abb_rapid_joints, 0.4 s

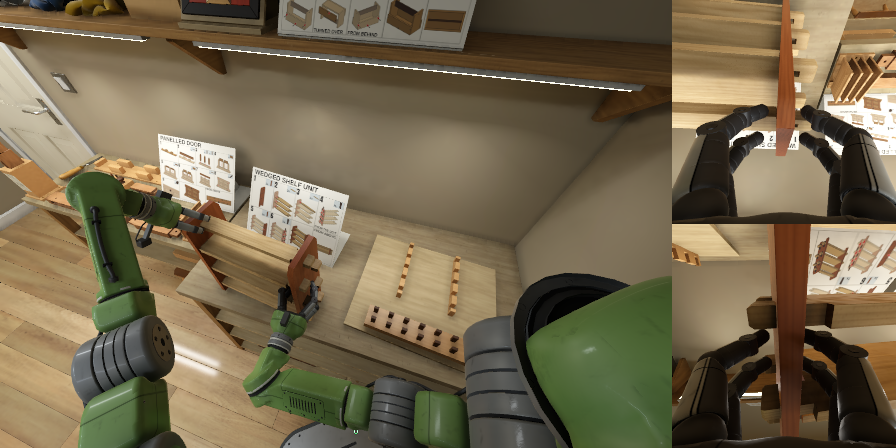R joints -57 -19 52 40 -53 -111 53, 479 -46 979, 83 -56 -1, 56 83 0, 30, tips 18 -23 146, 18 23 146, -18 22 146, -18 -23 146. L joints 11 19 59 38 62 -114 -96, 696 209 1121, 42 -34 -84, 63 78 0, 35, tips 18 26 147, 18 -25 146, -18 -32 147, -18 27 147. Torso joints 805. Base. Head -18 48. Camera 109 -23 1650, 64 -21 -74, -31 -95 0
T_ROB_R: MoveAbsJ [-57.1,-19.0,51.7,39.7,-53.1,-110.7,53.4], vmax, fine, tool0;
T_ROB_R: g_MoveTo 29.8;
T_ROB_R: Set_thumb [18.4,-23.2,146.1];
T_ROB_R: Set_index [18.4,22.6,146.4];
T_ROB_R: Set_middle [-18.4,22.5,146.0];
T_ROB_R: Set_ring [-18.4,-23.0,146.2];
T_ROB_L: MoveAbsJ [10.6,19.0,59.0,38.2,61.7,-113.9,-95.9], vmax, fine, tool0;
T_ROB_L: g_MoveTo 35.1;
T_ROB_L: Set_thumb [18.4,25.9,146.7];
T_ROB_L: Set_index [18.4,-25.2,146.1];
T_ROB_L: Set_middle [-18.4,-32.3,146.7];
T_ROB_L: Set_ring [-18.4,26.8,146.9];
Set_torso [805.2];
Set_base [0.0,0.0,0.0];
Set_head [-18.0,47.9];

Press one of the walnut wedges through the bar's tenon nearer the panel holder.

T_ROB_R: MoveAbsJ [-66.3,-14.3,47.7,39.0,-39.4,-125.4,62.3], vmax, fine, tool0;
T_ROB_R: g_MoveTo 29.6;
T_ROB_R: Set_thumb [18.3,-23.7,146.0];
T_ROB_R: Set_index [18.4,22.4,146.3];
T_ROB_R: Set_middle [-18.4,22.3,145.9];
T_ROB_R: Set_ring [-18.4,-23.9,146.0];
T_ROB_L: MoveAbsJ [10.6,21.0,66.9,32.5,66.8,-123.5,-82.8], vmax, fine, tool0;
T_ROB_L: g_MoveTo 35.6;
T_ROB_L: Set_thumb [18.4,26.6,146.6];
T_ROB_L: Set_index [18.4,-25.9,145.8];
T_ROB_L: Set_middle [-18.4,-26.6,146.7];
T_ROB_L: Set_ring [-18.4,26.3,146.3];
Set_torso [808.8];
Set_base [0.0,-0.2,0.0];
